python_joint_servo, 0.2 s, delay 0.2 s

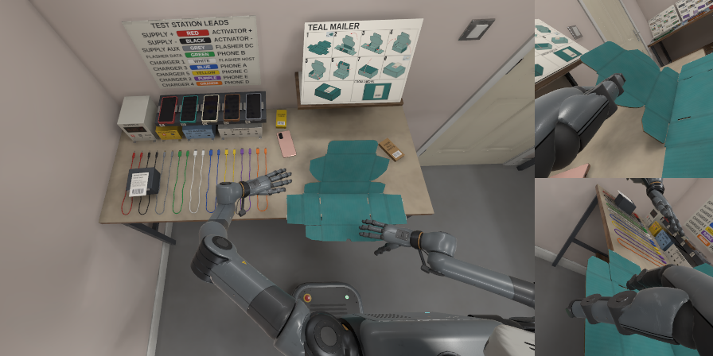R joints 4 73 -54 135 39 -23 1, 367 -109 913, 11 19 -98, 43 88 21, 64, tips 72 43 113, 31 120 117, 6 127 119, -20 128 111. L joints 68 70 -122 71 29 55 50, 571 305 941, 7 -42 -91, -45 80 -40, 26, tips 58 -103 74, 33 -138 102, 6 -153 102, -22 -144 97. Torso joints 771. Base. Camera 191 300 1940, 41 2 -91, -2 -100 -3
right.servo_j([0.071, 1.269, -0.937, 2.352, 0.687, -0.397, 0.009])
right.gripper.move(0.064)
right.move_thumb(0.072, 0.043, 0.113)
right.move_index(0.031, 0.120, 0.117)
right.move_middle(0.006, 0.127, 0.119)
right.move_ring(-0.020, 0.128, 0.111)
left.servo_j([1.192, 1.217, -2.137, 1.248, 0.498, 0.959, 0.877])
left.gripper.move(0.026)
left.move_thumb(0.058, -0.103, 0.074)
left.move_index(0.033, -0.138, 0.102)
left.move_middle(0.006, -0.153, 0.102)
left.move_ring(-0.022, -0.144, 0.097)
torso.move(0.771)
base.move(0.000, 0.000, 0.000)

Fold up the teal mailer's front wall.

right.gripper.move(0.096)
right.move_thumb(0.018, -0.013, 0.122)
right.move_index(0.029, 0.106, 0.123)
right.move_middle(0.006, 0.107, 0.124)
right.move_ring(-0.018, 0.107, 0.121)
left.gripper.move(0.027)
left.move_index(0.033, -0.143, 0.096)
